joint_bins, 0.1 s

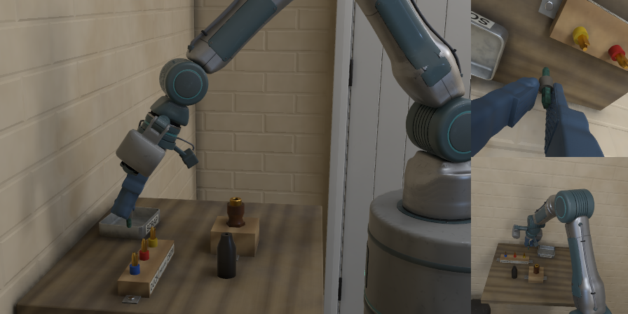R joints -42 29 105 0 19 16, 511 430 87, 34 30 -89, -47 88 12, 14. Torso joints 126. Camera -118 1258 449, 43 -87 -25, -90 -44 0

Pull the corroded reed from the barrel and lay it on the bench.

128 132 129 128 123 128 24 128
